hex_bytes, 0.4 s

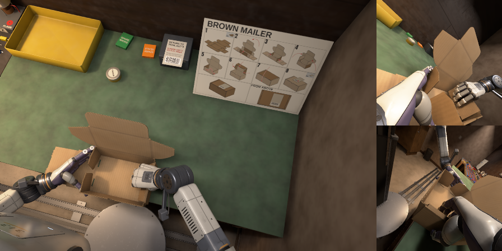R -137 961 116, -4 100 1, -98 -4 19, 30, tips 15 22 124, 23 66 125, 3 67 128, -15 63 120, -28 58 107. L -316 939 149, 96 7 -25, -26 2 -97, 96, tips -19 21 110, 26 -142 99, 5 -146 110, -17 -139 104, -31 -124 84. Base. Camera 1871, 1 94 33, 100 -1 0

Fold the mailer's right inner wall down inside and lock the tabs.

800800800800800800AE87D27A58367E694A82880A8E37FB7FB9538447B9962851800800800800800800000800800800800800800800800800800800800800800800800800800
